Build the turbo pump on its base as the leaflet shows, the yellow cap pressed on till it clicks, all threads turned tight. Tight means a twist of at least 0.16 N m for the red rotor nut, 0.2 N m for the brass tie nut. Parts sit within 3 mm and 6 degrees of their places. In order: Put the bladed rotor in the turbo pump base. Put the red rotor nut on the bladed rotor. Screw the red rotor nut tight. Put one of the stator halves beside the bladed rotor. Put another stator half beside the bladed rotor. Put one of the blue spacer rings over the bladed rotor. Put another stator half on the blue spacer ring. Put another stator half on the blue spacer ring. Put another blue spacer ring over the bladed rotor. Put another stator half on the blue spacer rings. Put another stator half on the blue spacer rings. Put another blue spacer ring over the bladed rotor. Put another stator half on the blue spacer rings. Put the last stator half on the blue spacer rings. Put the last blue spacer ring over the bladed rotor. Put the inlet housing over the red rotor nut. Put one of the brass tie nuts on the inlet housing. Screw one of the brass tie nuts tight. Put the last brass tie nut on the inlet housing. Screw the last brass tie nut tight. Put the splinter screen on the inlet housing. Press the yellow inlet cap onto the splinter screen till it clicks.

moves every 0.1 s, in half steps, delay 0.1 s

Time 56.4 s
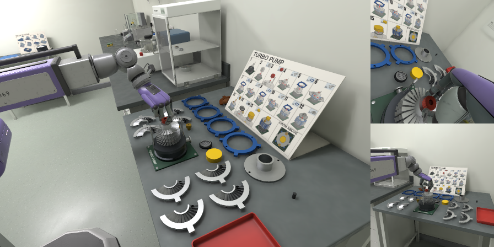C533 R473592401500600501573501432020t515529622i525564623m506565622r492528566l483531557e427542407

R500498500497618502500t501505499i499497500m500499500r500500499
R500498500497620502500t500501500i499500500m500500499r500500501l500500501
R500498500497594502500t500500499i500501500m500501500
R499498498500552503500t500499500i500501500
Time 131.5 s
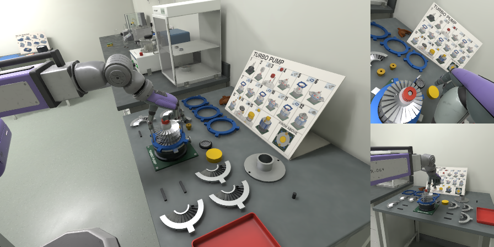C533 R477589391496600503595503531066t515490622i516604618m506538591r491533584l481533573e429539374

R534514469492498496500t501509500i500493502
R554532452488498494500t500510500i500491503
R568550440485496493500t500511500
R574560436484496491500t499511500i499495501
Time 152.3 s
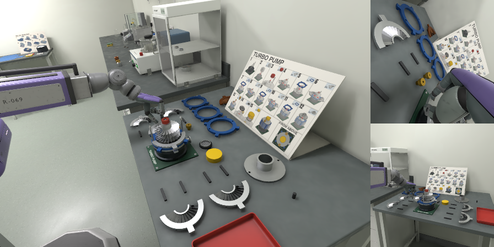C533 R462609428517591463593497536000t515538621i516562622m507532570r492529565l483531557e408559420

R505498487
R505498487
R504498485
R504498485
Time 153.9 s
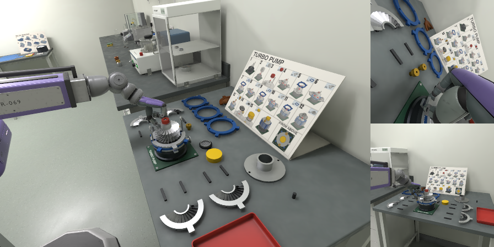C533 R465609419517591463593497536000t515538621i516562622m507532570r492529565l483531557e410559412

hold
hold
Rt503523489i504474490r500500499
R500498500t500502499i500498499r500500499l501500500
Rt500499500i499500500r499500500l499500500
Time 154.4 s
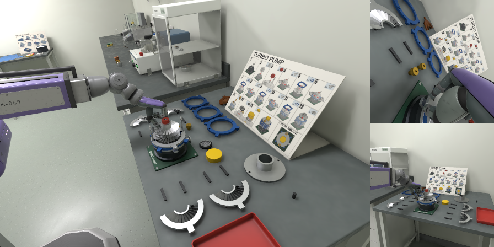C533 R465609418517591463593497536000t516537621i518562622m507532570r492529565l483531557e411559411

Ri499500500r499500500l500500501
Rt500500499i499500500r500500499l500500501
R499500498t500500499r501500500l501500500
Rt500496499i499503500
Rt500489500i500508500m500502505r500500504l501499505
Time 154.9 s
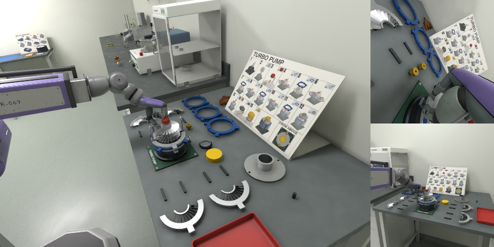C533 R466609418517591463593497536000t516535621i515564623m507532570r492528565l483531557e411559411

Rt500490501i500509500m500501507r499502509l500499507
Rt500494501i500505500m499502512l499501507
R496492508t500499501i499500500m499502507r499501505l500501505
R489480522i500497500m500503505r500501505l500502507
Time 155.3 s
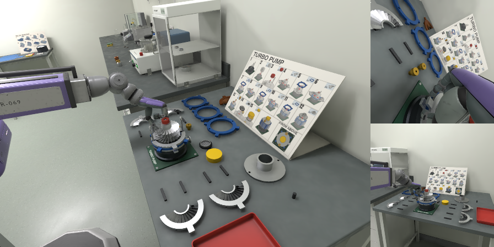C533 R465609418517591463593497536013t515525622i515572623m507533578r492530573l483530563e411559411

R501464529501500502500t500494500i500504500m500501503r500501504
R525450519505500504500t500491500i500509500m500501503l500501505
R560456512509502506500t500488500i500512500
R589484508515502507500t500488500i500512500m500501502
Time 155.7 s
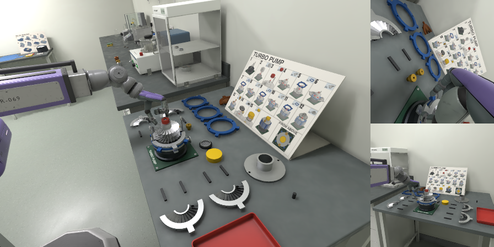C533 R466603423516592464593498536020t515521622i515575623m506536584r492531578l482532569e412554415

R610510511519504509500t500488500i500511499m500500502l500501501
R618520512519504509500t500488500i500511499m500500502
R617522511519502509500t500489500i500510498
R618524508520502508500t500489500i500510498
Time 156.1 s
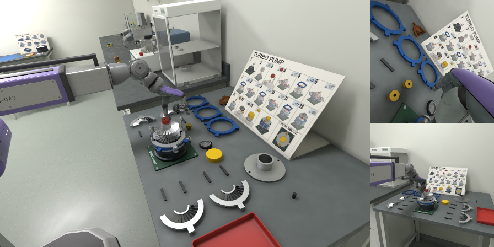C533 R486603426509596473594500533042t515506622i515590622m506536586r492531578l482532570e433552415

R617528503520502508500t500489500i500510497
R615532500519502506500t500491500
R612536492519502506500
R607540486520502508500
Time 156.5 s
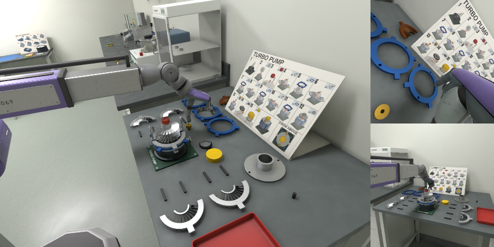C533 R509609428503599485595502532061t515493622i515602619m506536587r492531578l482532570e459556413

R598542483517502507500
R579538481515502504500
R550526484511502502500
R520512491
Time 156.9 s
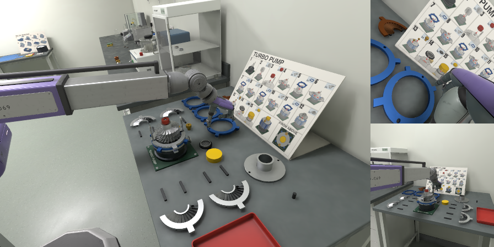C533 R528617425497600496595504531064t515490622i515603619m506536587r492531578l482532570e480563408

hold
hold
R499498498
hold
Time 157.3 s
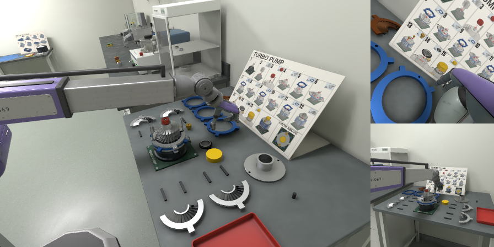C533 R531619425497600499595503531064t515490622i515603619m506536587r492531578l482532570e483565406

Rt500496499i501505498m499504505r500500501
Rt499487496i503515492m498522520r499505510l499502506
Rt498479490i504522486m497557528r495539535l494519526
Rt501478485i505520484m498581514r495580530l489557530
Rt500485487i503512489m500570497r494587510l487583504
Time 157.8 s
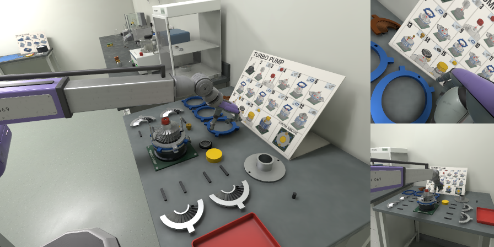C533 R531619425497600499595503531093t514478619i518617612m504559608r490540594l481536580e483565406

Rt501492492i502506493m501537491r501559491l490568484
Rt500497496m501517491l497538475
Rr502512492
Rt500501500i500497503m500501501r501502499l504497503
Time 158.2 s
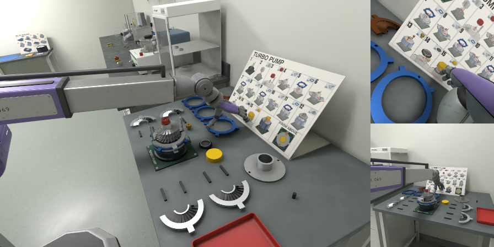C533 R531619425497600499595503531093t515463606i521630600m504627606r487625605l467619583e483565406

R497502500t500505502i500493506m500494506r500496504l504493509
R497508500t500509505i500490508m500490509r500491508l503491510
R497516500t500509508i500489509m500489509r500490508l501497503
R499524498t500511508i500495504m500495504r500496503l500497503
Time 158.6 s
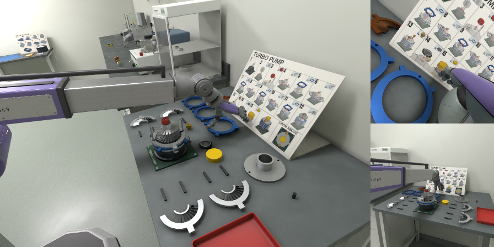C533 R531620425497600499595503531093t515468608i521624605m504625610r488624607l471615588e483565406

R499532498t500512507i500495504m500495503r500496503l500495504
R499534498t500511506i500493505m500494505r500494504l500492507
R499522498i500490506m500491506r500491506l500495504
Ri500494503m500495503l500495504
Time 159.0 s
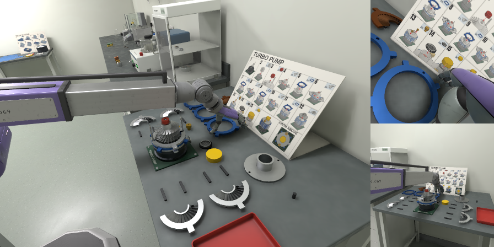C533 R531625425497600499595503531093t515479616i521617611m504618615r488618611l471611592e483571406

Rt500502501i500495503m500495503
R497498500t500504501i500495503m500494503r500496503l501496503
Rt500506502i500492504m500491503r500493503l501495503
Rt500508502i500498501m500488503r500490502l500495503
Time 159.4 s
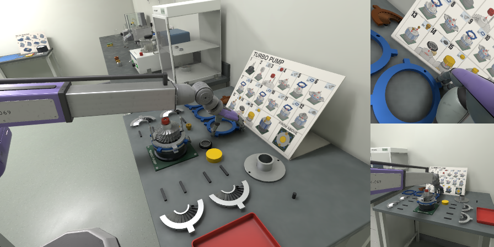C533 R531627425497600499595503531093t515486620i521607617m504611620r488610617l471604597e483572406

Rt500504500i500497501m500496501r500495501l500497502
Rt500523502i500488503m500492501
Rt501541501i499479504m500487502
Rt502546499i499476504m500484502
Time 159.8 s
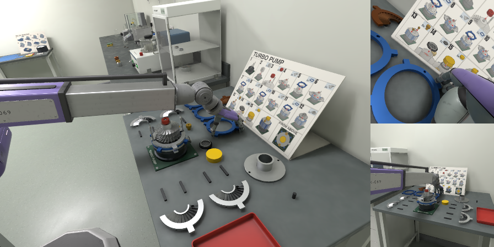C533 R531627425498600499595502531093t515489621i521605618m504609621r488602619l472599600e482572406

Rt503546498i498472505m501479503
Rt503548498i498469506r500496500l500498501
Rt503548497r500495500l500497502
Ri497468505
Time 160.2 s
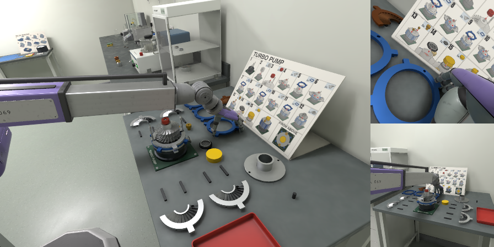C533 R530626425497600499595503531093t515493622i523606618m503607622r488601620l472599600e483571406

hold
R499492496501500502500
R500470493507500503500
R501438484510500503500
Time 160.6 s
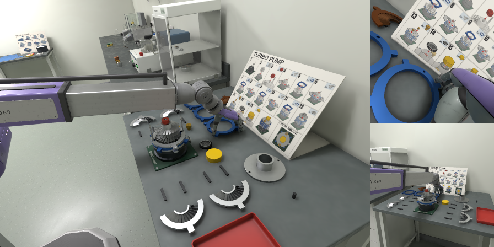C533 R531626424497600500595503531093t515492623i523605619m502606622r488597620l472596601e483571406

R503408476t503549496m504482502
R501390467
R496390463503500500500
R482396461
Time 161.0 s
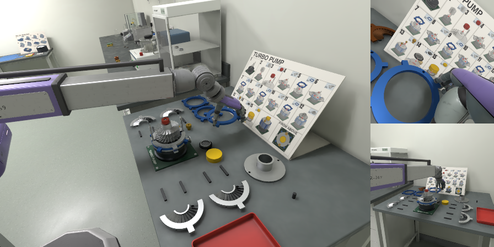C533 R531608420496600503595503531093t515492623i523605619m502606622r488597620l472596601e484558401

R464402459
R441412458
R426422457i495469505m504482502
R416434457
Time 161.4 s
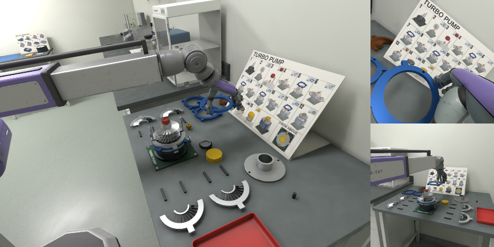C533 R523590412496600504595503531093t515492623i523605619m503606622r488597620l472596601e477542393

R410440458
R405444459
R405448459
R404452457
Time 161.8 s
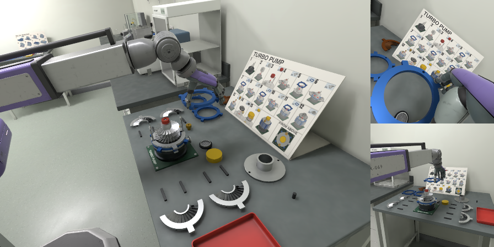C533 R506579404496600505595502531093t515492623i523605619m502606622r488597620l472596601e460532386

R402452458
R401468457
R402494458
R416532464t504549496i495469504m505482501
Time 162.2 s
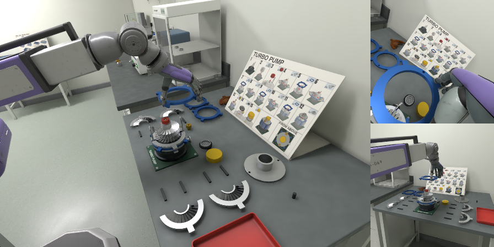C533 R487572396496600504595502531093t515492623i523605619m502606622r488597620l472596601e442525379

R441568475
R468586486
R488580494
R496552498
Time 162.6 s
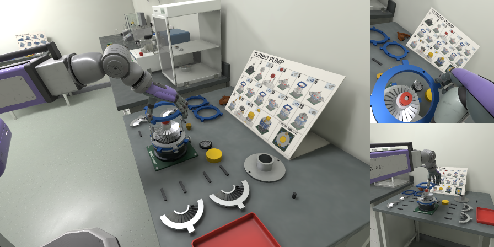C533 R477585391496600504595503531093t516492623i522605619m503606622r488597620l472596601e429534374

R499524498
Ri495468504m506481502
hold
hold
hold
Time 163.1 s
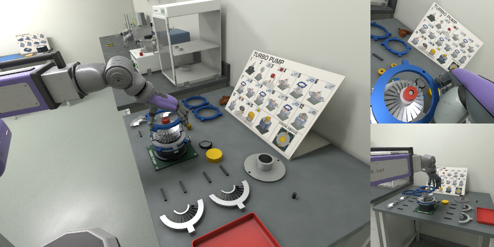C533 R477590391495600504595503531093t516492623i522605619m503606622r488597620l472596601e429540374

R500498500499500498500
R500502500
R500506500t502549496i494468504m506481502
R499510498
R499510498
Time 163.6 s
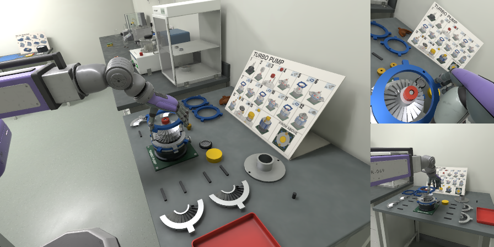C533 R477591391496600504595503531093t516492623i522605619m503606622r488597620l472596601e429541374

R499510498
R499510498
R497510500
R497510500
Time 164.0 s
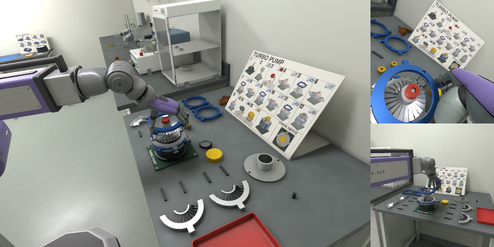C533 R477593391496600504595503531093t516492623i522605619m503606622r488597620l472596601e429543374

R500510500t501548496m507481501
R500510500
R500510500
R499506498
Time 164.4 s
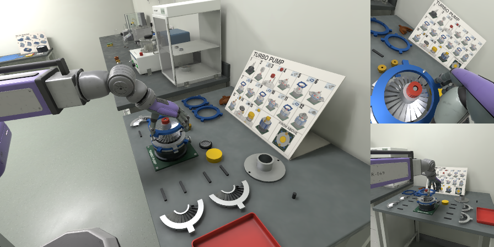C533 R477596391496600504595503531093t515492623i522605619m503606622r488597620l472596601e429545374

R499502498
hold
hold
R499516498i494467504m508480502
R499532498
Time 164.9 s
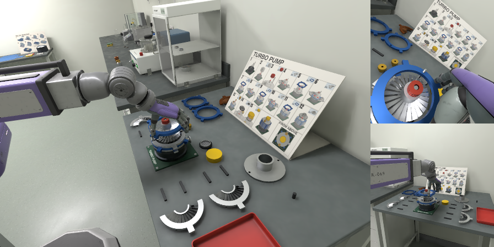C533 R477597391496600504595503531093t515492623i522605619m503606622r488597620l472596601e429546374

R499544498
R500542500
R500534500
R499524498
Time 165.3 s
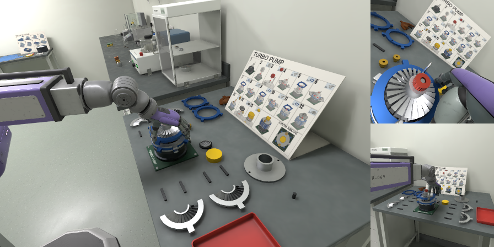C533 R477604391496600504595503531093t515492623i522605619m503606622r488597620l472596601e429552374

R497510500
hold
hold
R499498498
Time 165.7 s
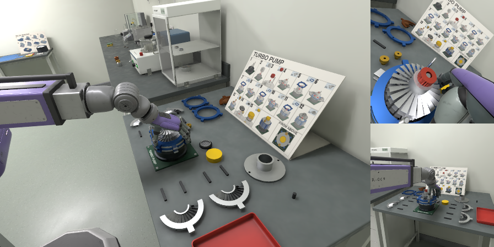C533 R477608391496600504595503531093t515492623i522605619m503606622r488597620l472596601e429555374

hold
R499500498500500500500t500525502i497483504m503490502
R500500500t500499500i499500500m500499500
R500500500i500501500m500501500r500501500
Rm501501499l500501500
Rt500501500i499500499m501501499r500502500l500502499
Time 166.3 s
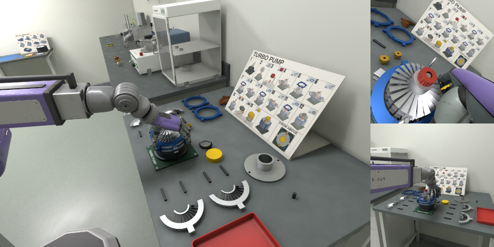C533 R477608391496600503595503531093t515489622i523607618m502608622r488598620l472596601e429555374

Rt500501499i499501499m501501499r500502500
Rt500497497i499508495m501505497r500505500l500504498
Rt498495496i499505495m501505496r500506499l500505497
Rt498494496i499503496m501504497r500511496l500509494
Rt500497499i500498500m501500500r500509496
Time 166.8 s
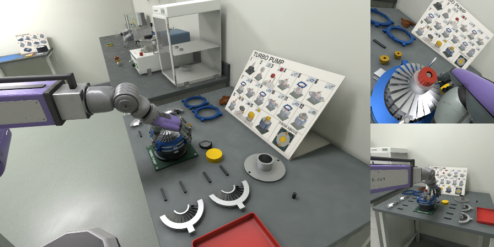C533 R477608391496600504595503531093t514486619i522613615m504612619r488603619l472600599e429555374

R499486498t502499500m500499501
R499464498l500502498
R499440498
R500424500
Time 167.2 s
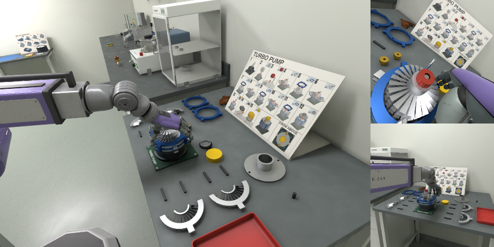C533 R477605391496600504595503531093t515483618i522611615m504613618r488612615l472607594e429553374

R500426500
R500436500
R499456498
R499476498
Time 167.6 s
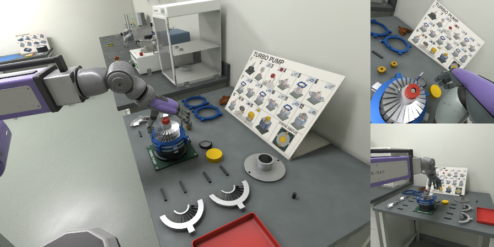C533 R477592391496600503595503531093t515483618i522611615m504612619r488612615l471608594e428542374

hold
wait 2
Ri499499500m500499501
Rt500502501i498498501m500485503r500493502l500499501
Rt500504503i496496503m500454497r500466504l501483508
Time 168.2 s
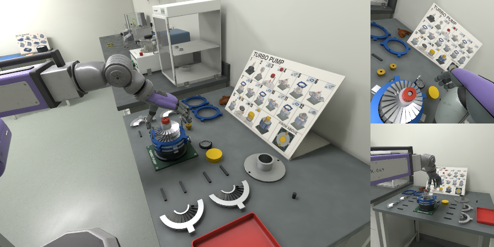C533 R477589391496600504595503531093t515483618i521610615m504612619r488612615l471608594e429539374

Rt499506503i495494503m501435479r501436489l504452508
Rt500506503m502446472r503433467l508434488
Rm502469472r504455461l509445473
Rl506471472
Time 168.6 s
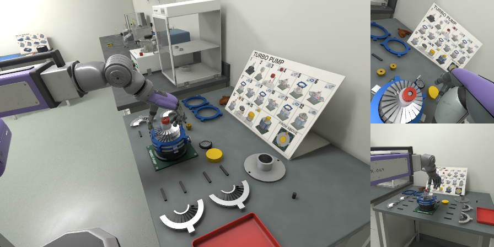C533 R477589391496600504595503531073t515489621i516605618m505549604r488550607l475562602e429539374

Rm501495492r501495489l503492484
Rr500499496l502497492
R501500487497500500500t500503500i500496502m500499498r500499497l502499495
R504502468493500497500t500507500i500493502
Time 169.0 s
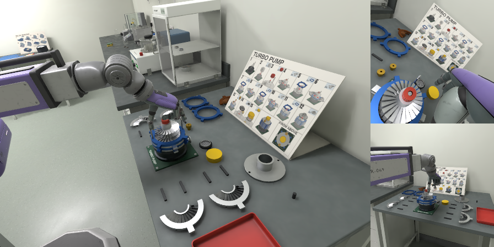C533 R477589391496600504595503531065t515491622i516604618m506537588r491532580l481533574e429539374

R510512441490498497500t500510500i500491503
R514526419489498495500t500511500i500492502
R515538406487498495500t500511500i500494502
R516542401485498493500t499511500i499493501
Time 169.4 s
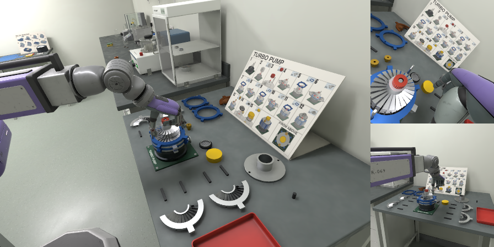C533 R479591381498600498595503532050t515500622i516595621m506536587r491531578l481532571e430541368

R515542399483496493500t499510500i499492501
R515542399483496493500t500507500i500491501
R516542401483498493500t500505500i500491501
R516544401485498493500t500504500i500491501
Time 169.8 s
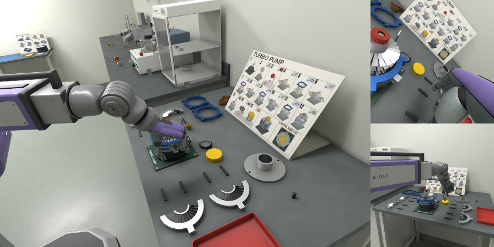C533 R482600361503599488594502534033t515513622i515586622m506536587r491531578l481532571e431548356

R516544401485498493500t500504500i500490500
R516544401485498493500t500505500i500491500
R516542401483498493500t501506500
R514542402483498493500t500507500i499495500
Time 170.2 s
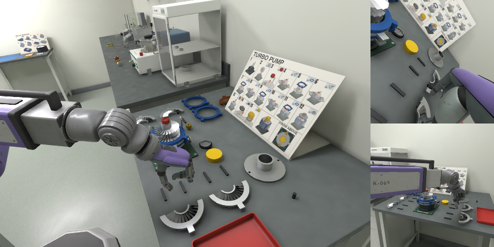C533 R486609341507597479594501535022t515518622i515574623m506536587r491531578l481532571e433556343

R514538412485498493500t500506500i500497500
R511532429489498495500t500507498i501487498m500500499r500500499l501500499
R507520454492498496500t500502500i500499500m500501500r500500499l501500500
R502508479i500502500m500500501r500499500
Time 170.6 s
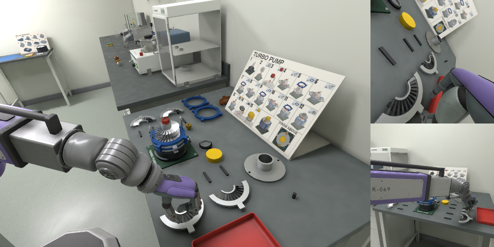C533 R489617323512595470593500537011t515525622i515567623m506536587r491531578l481532570e435564331

R499500496m500500501r500500501
hold
hold
Rr500500499
hold
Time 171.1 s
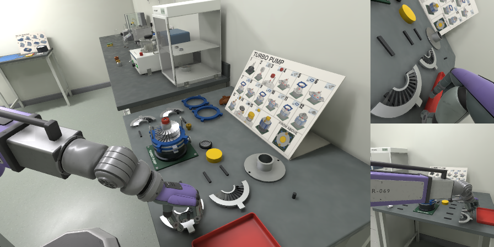C533 R489618320513594468593500537012t515526622i515569623m506537587r491531579l482532570e435565330

R500498503
hold
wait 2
R500516500
R500532500t500503500
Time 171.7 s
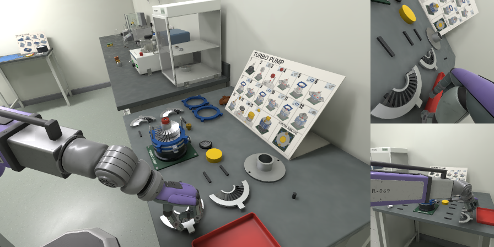C533 R489618321513594468593500537012t515526622i515569623m506537587r491531578l482532570e435565330

R500540500t500502500i500498500
R498536501t501513496i501490498m500499498r500499498l501500499
R498522501t500502500i499500500m500500499r500500499l500500501
Rt500501500i500501500l500500501
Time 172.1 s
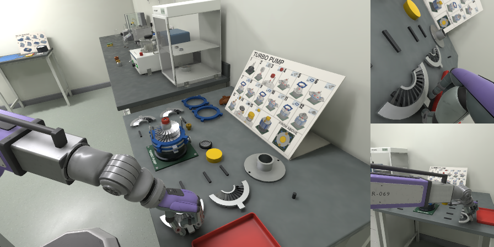C533 R489624321513594468593500537006t515530622i515565623m506536587r491531578l482532570e435571330

Rt501510497i502490498m500499498r500500498l501500499
Rt503523490i504475492m500498496r500499496l502499496
Rt499498501i499504501m500500501r500500501l500501501
Rt501511496i502491498m500500501r500500499l500500501
